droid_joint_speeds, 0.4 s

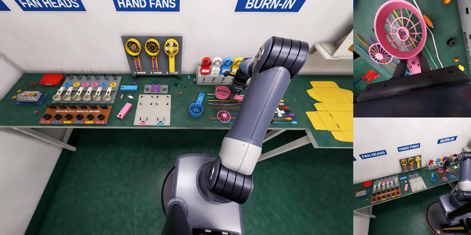R joints 14 55 69 0 56 -94, 587 -132 85, 0 -1 -100, 99 -16 0, 33. Torso joints 535. Base. Camera 8 160 743, 49 6 -87, 11 -99 0

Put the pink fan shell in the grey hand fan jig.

[-0.48, -0.18, 0.36, 0.01, -0.18, 1.06, 0.72, 0.000, 0.000, 0.000, 0.000]
